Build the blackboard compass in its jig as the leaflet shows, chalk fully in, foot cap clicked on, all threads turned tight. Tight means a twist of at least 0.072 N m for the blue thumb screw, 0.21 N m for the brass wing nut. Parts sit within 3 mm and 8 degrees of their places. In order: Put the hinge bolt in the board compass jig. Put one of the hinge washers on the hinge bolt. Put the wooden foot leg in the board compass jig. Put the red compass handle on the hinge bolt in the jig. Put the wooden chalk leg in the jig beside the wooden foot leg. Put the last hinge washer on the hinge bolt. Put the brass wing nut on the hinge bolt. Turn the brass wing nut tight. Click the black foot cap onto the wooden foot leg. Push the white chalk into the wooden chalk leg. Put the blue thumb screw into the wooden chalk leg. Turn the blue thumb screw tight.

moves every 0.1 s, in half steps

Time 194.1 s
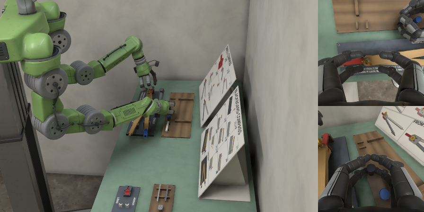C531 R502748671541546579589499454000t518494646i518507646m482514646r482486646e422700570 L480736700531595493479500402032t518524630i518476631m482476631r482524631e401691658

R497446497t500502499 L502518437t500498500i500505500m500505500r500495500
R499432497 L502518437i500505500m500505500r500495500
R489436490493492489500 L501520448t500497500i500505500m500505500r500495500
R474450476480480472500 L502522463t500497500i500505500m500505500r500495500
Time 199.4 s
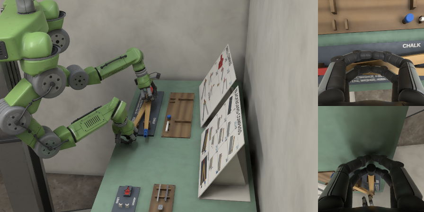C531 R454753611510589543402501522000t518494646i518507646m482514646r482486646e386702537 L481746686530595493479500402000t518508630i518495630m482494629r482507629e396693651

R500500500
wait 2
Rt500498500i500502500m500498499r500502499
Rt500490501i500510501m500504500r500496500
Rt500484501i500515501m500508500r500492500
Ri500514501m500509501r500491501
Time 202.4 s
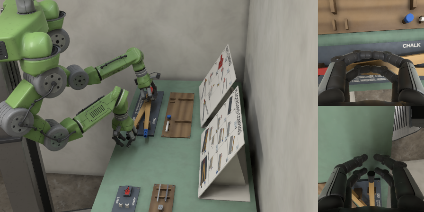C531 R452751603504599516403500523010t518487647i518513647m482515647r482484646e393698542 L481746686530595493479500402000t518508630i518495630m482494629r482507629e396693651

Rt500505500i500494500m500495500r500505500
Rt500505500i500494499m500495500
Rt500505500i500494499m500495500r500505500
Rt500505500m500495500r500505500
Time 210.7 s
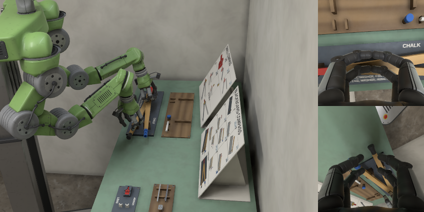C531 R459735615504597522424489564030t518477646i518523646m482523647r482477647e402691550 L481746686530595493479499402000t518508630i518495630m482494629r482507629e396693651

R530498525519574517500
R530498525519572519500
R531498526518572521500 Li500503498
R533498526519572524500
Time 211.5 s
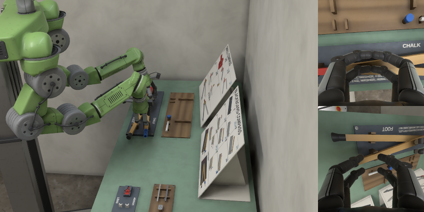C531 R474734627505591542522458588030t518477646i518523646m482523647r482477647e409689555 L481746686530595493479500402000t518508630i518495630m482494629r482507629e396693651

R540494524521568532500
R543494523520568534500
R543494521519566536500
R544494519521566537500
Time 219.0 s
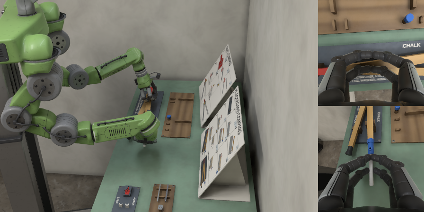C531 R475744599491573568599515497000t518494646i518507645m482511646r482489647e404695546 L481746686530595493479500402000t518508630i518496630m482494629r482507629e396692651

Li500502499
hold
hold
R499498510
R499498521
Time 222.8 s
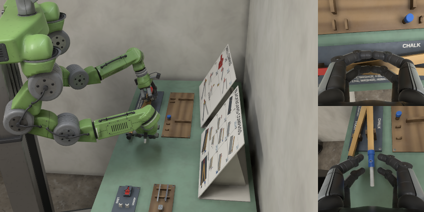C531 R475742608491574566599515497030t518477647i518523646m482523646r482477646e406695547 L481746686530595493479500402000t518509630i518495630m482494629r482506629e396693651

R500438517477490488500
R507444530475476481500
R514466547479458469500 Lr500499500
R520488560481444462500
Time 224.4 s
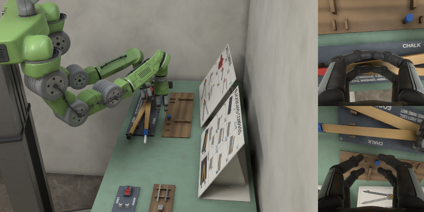C531 R494734649498600507486493599030t518477647i518523646m482523646r482477646e441681590 L481746686530595493479500402000t518508631i518495630m482494629r482507629e396692651

R522534535487452494500
R514550520493468496500
R508554507
R503542499
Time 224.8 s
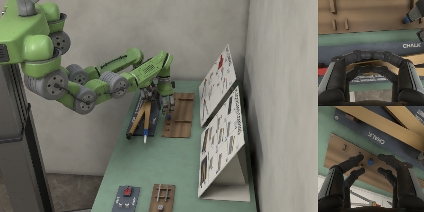C531 R497741655500600499461500592030t518477647i518523646m482523646r482477646e445678598 L481746686530595493479499402000t518508631i518495630m482494629r482507629e396692651

R499524496
hold
R499500497501500498500
Li500502499
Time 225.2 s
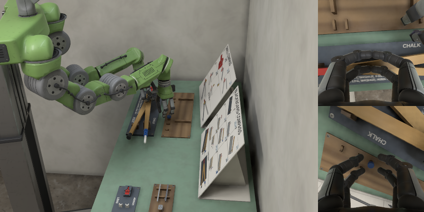C531 R497745655500600500461500592030t518477647i518523646m482523646r482477646e445680598 L481746686530595493479499402000t518508631i518495630m482494629r482507629e396692651

hold
hold
R499498497
Lt500499499
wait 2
R499510496499500502500
R499520496 Li500502498
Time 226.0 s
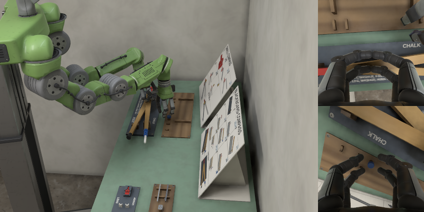C531 R497746655500600500461500592030t518477647i518523646m482523646r482477646e445680598 L481746686530595493479499402000t518508630i518495631m482494629r482507629e396692651

R499524497
R499522497
R499520497
R499514497
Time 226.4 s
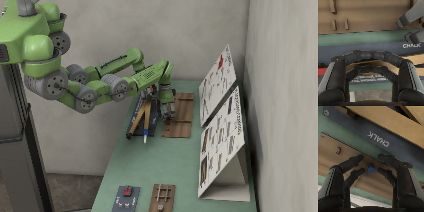C531 R498751654500600499461500592030t518477647i518523646m482523646r482477646e446681598 L481746686530595493479499402000t518508630i518495630m482494629r482507629e396692651

R498508499
hold
hold
hold
Rt500506499i500496500m500496500r500505500
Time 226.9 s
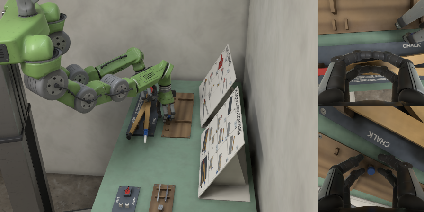C531 R497752655500600500461500592030t518477647i518523646m482523646r482477646e446681598 L481746686530595493479499402000t518508630i518495630m482494629r482507629e396692651

hold
Rt500506500i500496500m500496500
Rt500505500i500496500m500496500r500505500
Rt500504500i500496500m500496500r500505500
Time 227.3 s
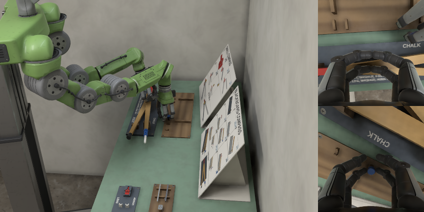C531 R497752655500600500461500592018t518484647i518518646m482518646r482483647e446681598 L481746686530595493479499402000t518508630i518495630m482494629r482507629e396692651

Rt500505500i500496500m500496500r500505500
Rt500505500i500496500m500501500r500501500
Rt500505500i500496500m500501500r500499500
Rt500505500i500496500
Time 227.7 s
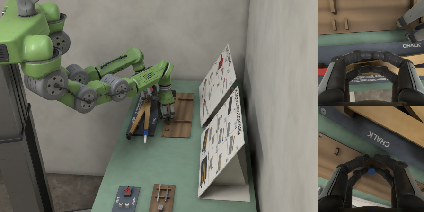C531 R497752655500600500461500592007t518490646i518513646m482519647r482484647e446681598 L481746686530595493479499402000t518508630i518495630m482494629r482507629e396692651

Rt500505500i500495500
Rt500505500i500495500m500499500
Ri500495500r500501500
Ri500495500
Ri500495500
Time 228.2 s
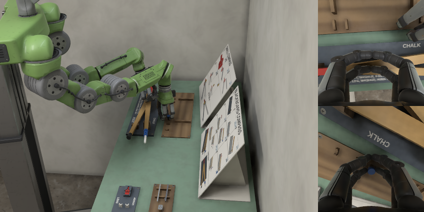C531 R497752655500600500461500592000t518495647i518508647m482518647r482483647e446681598 L481746686530595493479499402000t518508630i518495630m482494629r482507629e396692651

Rt500504498i500494497m500493498r500507497
Ri500495497m500494498r500506498
Rt500505498i500495497m500494498r500507498
hold
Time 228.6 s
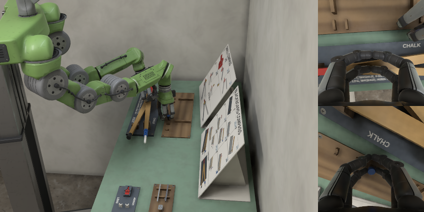C531 R497752655500600500461500592000t518495646i518508647m482517646r482485646e446681598 L481746686530595493479499402000t518508630i518495630m482494629r482507629e396692651

Rr500506498
hold
R499492497t500503498i500495498
R499484497
R499470497
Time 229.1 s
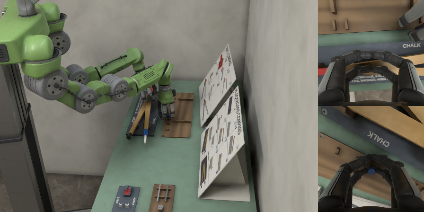C531 R498751654500600500461500592000t518496646i518508647m482517646r482485647e445681598 L481746686530595493479499402000t518508630i518495630m482494629r482507629e396692651

R499458497i500496498
R498442495500498500500
R494434492500492500500t500503499
R488444468500464500500
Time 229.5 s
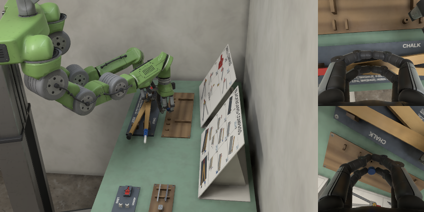C531 R497740654500600500459500591000t518496646i518508646m482517646r482485647e445678597 L481746686530595493479499402000t518508630i518495630m482494629r482507629e396692651

R476466441499432502500
R470486422499410502500
R468494419499400502500
R470500420499398502500e469552447 Lt500498499e500500500
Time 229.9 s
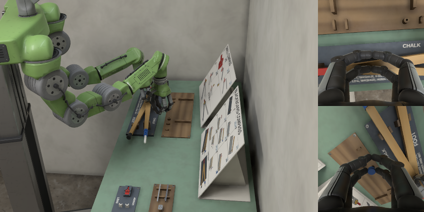C531 R492736641500600501417500555000t518496646i518508646m482517646r482485647e438687586 L481746686530595493479499402000t518508630i518495630m482494629r482507629e396692651

R472502423497398501500 Li500503499
R473502425497396501500
R472500427497396501500e470520452
R472500429499398502500i500496498 Le502502501
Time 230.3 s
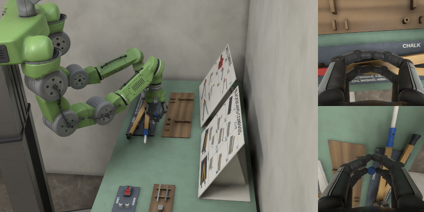C531 R487736628500600501400500495000t518496646i518508646m482517646r482485647e431695576 L481746686530595493479499402000t518508630i518495630m482494629r482507629e396692651

R472500433499398502500t500502498
R471504437497398501500
R471500442498404499500
R476508454499424502500t500502499 Li500502498
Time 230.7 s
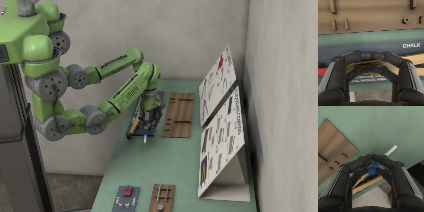C531 R481736613500600500433501426000t518495646i518508646m482517646r482485647e424700567 L481746686530595493479499402000t518508630i518495630m482494629r482507629e396692651

R483514471499448502500 Lt500499499
R491514484499472502500
Ri500497499 Li500502499
hold
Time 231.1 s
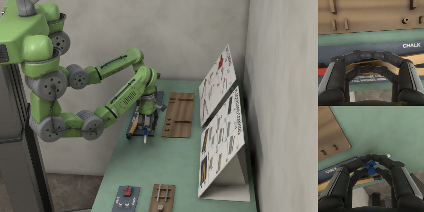C531 R479738609500600501453500412000t518495646i518508646m482517646r482485647e422703565 L481746686530595493479499402000t518508630i518495630m482494629r482507629e396692651

hold
Lm500501500
hold
R498500499500492500500
R499502502500478500500
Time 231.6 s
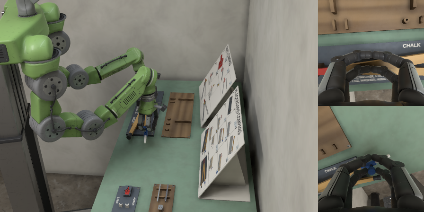C531 R479738609499600500456500410000t518495646i518508646m482517646r482485647e422703565 L481746686530595493479499402000t518508630i518495630m482494629r482507629e396692651

R501504504500468500500t500503499
R500504506500462500500e501496503 Le500504500
R498504506500464500500
R497506503501472498500e498496499 Le500504500
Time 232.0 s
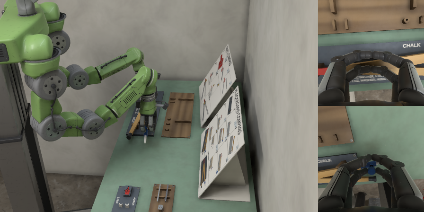C531 R479739610499600500480500402000t518495646i518508646m482517646r482485647e423703566 L481746686530595493479499402000t518508630i518495630m482494629r482507629e396693651

R497508501501482498500
R500508500
R500506500500498500500
Li500503499
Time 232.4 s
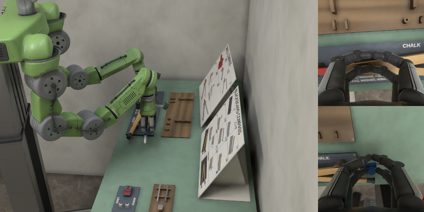C531 R479740611499600500486500401000t518495646i518508646m482517646r482485646e422703565 L481746686530595493479499402000t518508630i518495630m482494629r482507629e396693651

R499502497
hold
hold
R494500492500546500500
R493500485500592500500
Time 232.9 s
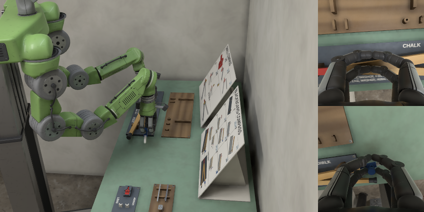C531 R478741610499600500466500406000t518495646i518508646m482517646r482485646e422703565 L481746686530595493479499402000t518509630i518496630m482494629r482507629e396693651

R489502482500616500500
R487500483498618499500t500502499
R484500486498618499500
R482500490498618499500
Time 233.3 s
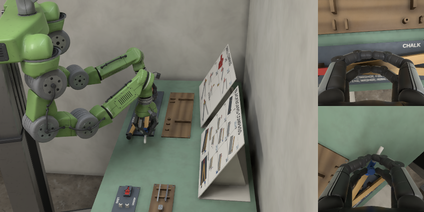C531 R476741607500600500407500462000t518495646i518508646m482516646r482485646e418699562 L481746686530595493479499402000t518509630i518496630m482494629r482507629e396693651

R480500495500616500500
R480500497500616500500 Li500502499
R480500502500618500500
R481500506499618502500e492494497
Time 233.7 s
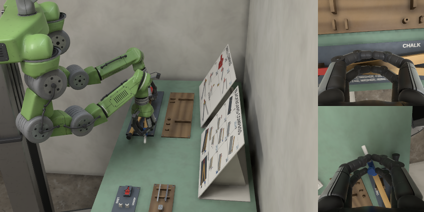C531 R472741607500600500410500544000t518495646i518508646m482516646r482485646e414694559 L481746686530595493479499402000t518509630i518496630m482494629r482507629e396693651

R484500509499618502500e497506503 Le500498500
R487500513500616500500e501506504
R490500516498618499500e500498506
R492500516500618500500e506498508
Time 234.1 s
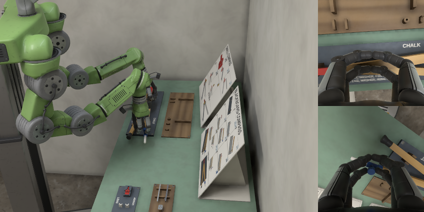C531 R470741610500600499472501596000t518495646i518508646m482516646r482485646e414695560 L481746686530595493479499402000t518509630i518496630m482494629r482507629e396692651

R496500518500618500500e506492508 Le500504500
R500500517500618500500e507496511
R505500516500618500500e509496511
R507500515500618500500e511498512
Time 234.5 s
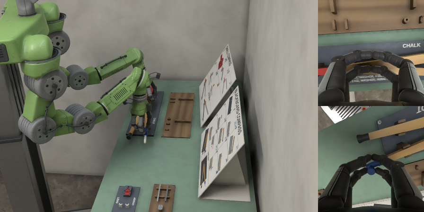C531 R470741613500600499552501585000t518495646i518508646m482516646r482485646e415694562 L481746686530595493479500402000t518509630i518496630m482494629r482507629e396693651

R510498514500618500500e511490510 Le500502500
R513500511501616498500e511494510
R514500507501616498500e510490508 Le500506500
R516500503501618498500e511494506
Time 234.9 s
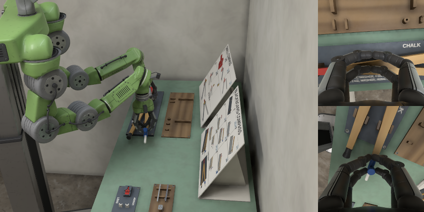C531 R473741615499600499598501519000t518495646i518508646m482516646r482485646e418692564 L481746686530595493479500402000t518509630i518496630m482494629r482507629e396693651

R517498500500618500500
R516500495500618500500e509500503 Le500492500
R516498491501618498500e506498500 Le500494500
R515500488501618498500e505504498
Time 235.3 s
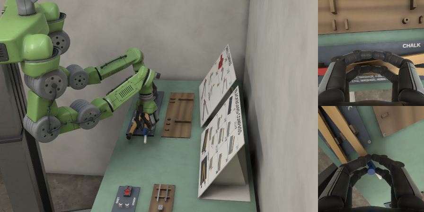C531 R477741615499600500580500440000t518495646i518508646m482516646r482485646e420691565 L481746686530595493479499402000t518509630i518496630m482494629r482507629e396693651

R512500485499618497500e501496496 Le500508500
R507500486498610499500
R504498489500570500500
R500500494500528500500
